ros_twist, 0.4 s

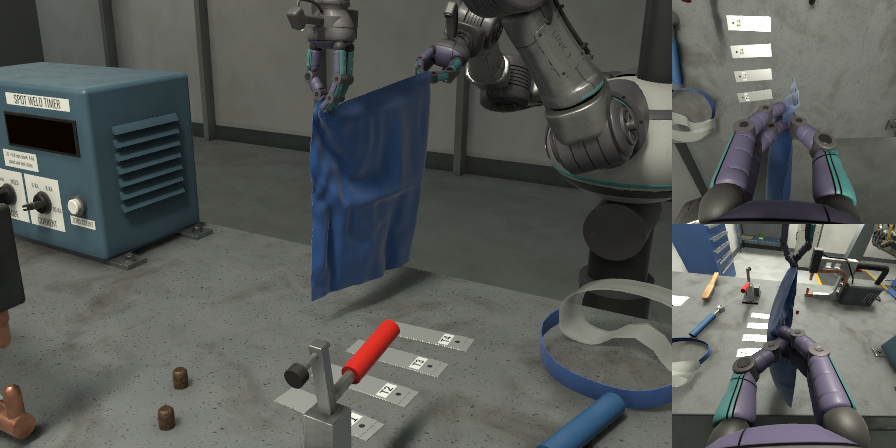R 218 278 1145, 3 94 -34, 98 3 17, 0, tips 0 -1 96, 8 1 98, -8 -3 96. L 236 487 1145, 0 14 -99, 99 -12 -2, 0, tips 0 4 97, 8 -4 98, -8 1 98. Camera -191 1132 1272, 51 -79 -33, -84 -54 -2

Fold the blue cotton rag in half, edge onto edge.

right_twist: {linear: {x: 0.000, y: 0.000, z: 0.000}, angular: {x: 0.00, y: 0.00, z: 0.00}}
right_gripper: {position: 0.000}
right_thumb: {thumb_x: 0.000, thumb_y: 0.000, thumb_z: 0.000}
right_index: {index_x: 0.000, index_y: 0.000, index_z: 0.000}
right_middle: {middle_x: 0.000, middle_y: 0.000, middle_z: 0.000}
left_twist: {linear: {x: 0.000, y: 0.000, z: 0.000}, angular: {x: 0.00, y: 0.00, z: 0.00}}
left_gripper: {position: 0.000}
left_thumb: {thumb_x: 0.000, thumb_y: 0.000, thumb_z: 0.000}
left_index: {index_x: 0.000, index_y: 0.000, index_z: 0.000}
left_middle: {middle_x: 0.000, middle_y: 0.000, middle_z: 0.000}
